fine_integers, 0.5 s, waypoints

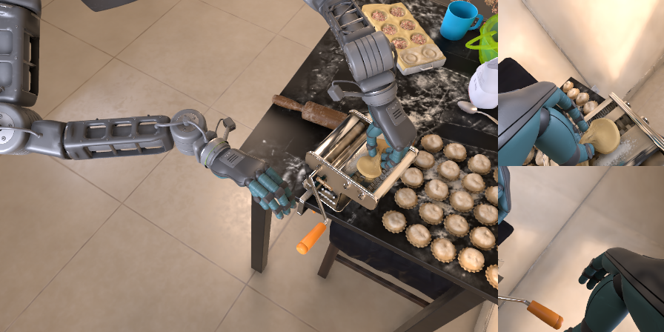R 677 -120 156, 77 10 -63, 63 10 77, 70, tips 15 4 124, 21 89 125, 4 89 125, -13 90 121. L 727 125 142, 0 0 -100, -100 -4 0, 11, tips 16 -29 124, 20 -63 124, 4 -48 126, -13 -47 122. Base. Camera 940 -398 886, -42 34 -84, 63 78 0
67730,-11977,15608,15777,18308,8482,6983,1495,444,12415,2112,8932,12494,398,8921,12503,-1254,9037,12132,72691,12545,14170,22600,-21813,9,1140,1643,-2901,12355,2036,-6267,12434,390,-4814,12594,-1292,-4735,12150,0,0,0

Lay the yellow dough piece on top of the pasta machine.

67727,-11966,15611,15778,18308,8483,6976,1522,448,12435,2114,8939,12484,375,8949,12481,-1253,9031,12137,72595,12550,14311,22604,-21816,7,3480,1544,-1557,12458,2096,-7886,12597,338,-7227,12742,-1392,-7069,12359,0,0,0
